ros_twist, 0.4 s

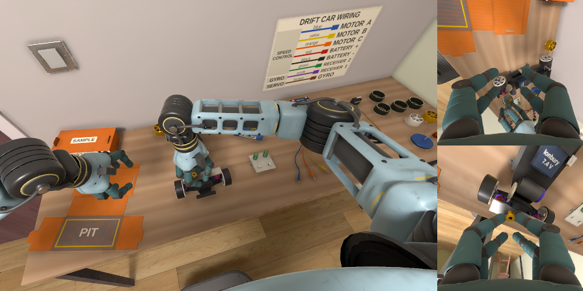R 409 -46 138, -15 -8 -98, 47 -88 0, 13, tips 19 -14 132, 19 15 131, -19 12 131, -19 -11 131. L 434 140 202, 37 -26 -89, 88 -22 43, 36, tips 19 26 131, 19 -26 131, -19 -26 132, -19 26 131. Base. Head -17 53. Camera 125 -21 655, 58 -18 -80, -29 -96 0

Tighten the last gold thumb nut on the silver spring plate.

right_twist: {linear: {x: 0.003, y: -0.002, z: -0.001}, angular: {x: 0.00, y: 0.00, z: 0.23}}
right_gripper: {position: 0.000}
right_thumb: {thumb_x: 0.000, thumb_y: 0.011, thumb_z: -0.006}
right_index: {index_x: 0.000, index_y: -0.015, index_z: -0.006}
right_middle: {middle_x: 0.000, middle_y: -0.018, middle_z: -0.010}
right_ring: {ring_x: 0.000, ring_y: 0.018, ring_z: -0.010}
left_twist: {linear: {x: 0.000, y: 0.000, z: 0.000}, angular: {x: 0.00, y: 0.00, z: 0.00}}
left_gripper: {position: 0.036}
left_thumb: {thumb_x: 0.000, thumb_y: 0.000, thumb_z: 0.000}
left_index: {index_x: 0.000, index_y: 0.000, index_z: 0.000}
left_middle: {middle_x: 0.000, middle_y: 0.000, middle_z: 0.000}
left_ring: {ring_x: 0.000, ring_y: 0.000, ring_z: 0.000}
cmd_vel: {linear: {x: 0.000, y: 0.000}, angular: {z: 0.000}}
head: {pan: 0.00, tilt: 0.00}
